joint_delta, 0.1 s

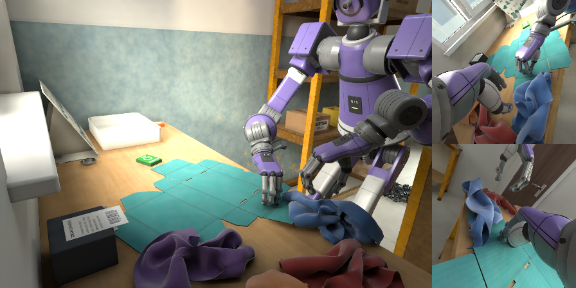R joints 58 15 -46 88 51 -44 -25, 523 91 755, 17 30 -94, 45 82 35, 0, tips 14 53 120, 23 47 124, 3 52 125, -13 51 122. L joints 58 56 -27 109 70 -65 -11, 510 228 859, 4 -3 -100, -74 67 -5, 41, tips 15 -21 124, 21 -76 125, 4 -77 125, -12 -77 121. Torso joints 384. Base. Camera 1036 560 1155, -53 -78 -33, -83 55 2

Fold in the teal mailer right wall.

R496499492473500503486500t505518490i496486493m502490496r500500500 L500482493523416490620501t500503500i500501500m500501500r500501500 B500500500
